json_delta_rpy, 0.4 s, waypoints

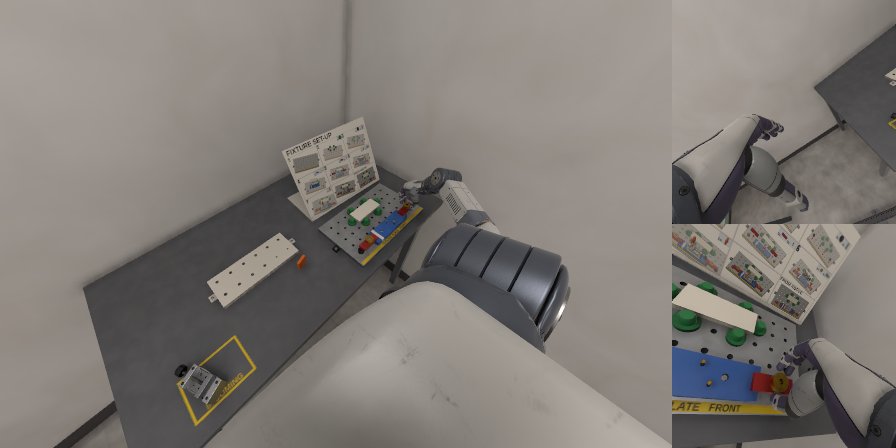R 359 -721 70, -1 -1 -100, 94 -35 -1, 33, tips 15 22 124, 24 71 126, 6 71 125, -10 40 66, -21 39 59. L 331 511 484, 0 0 -100, -100 0 0, 96, tips 15 12 123, 21 -106 124, 4 -106 125, -13 -107 122, -28 -104 102. Base. Head -45 50. Camera 104 -54 721, 45 -45 -77, -71 -71 0

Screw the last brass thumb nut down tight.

{"right": {"position": {"x": 1.2, "y": -1.7, "z": 0.5}, "rotation": {"roll": 0.7, "pitch": -0.6, "yaw": 39.5}, "grip": 0.22, "thumb": {"thumb_x": 0.1, "thumb_y": 6.4, "thumb_z": 0.0}, "index": {"index_x": -0.7, "index_y": -8.1, "index_z": -0.7}, "middle": {"middle_x": 0.0, "middle_y": -6.4, "middle_z": 0.0}, "ring": {"ring_x": -0.1, "ring_y": -0.1, "ring_z": -0.6}, "little": {"little_x": 0.3, "little_y": 0.0, "little_z": 0.1}}, "left": {"position": {"x": 0.6, "y": 0.1, "z": 0.0}, "rotation": {"roll": 0.1, "pitch": 0.0, "yaw": 0.0}}, "head": {"pan": 0.1, "tilt": 0.0}}
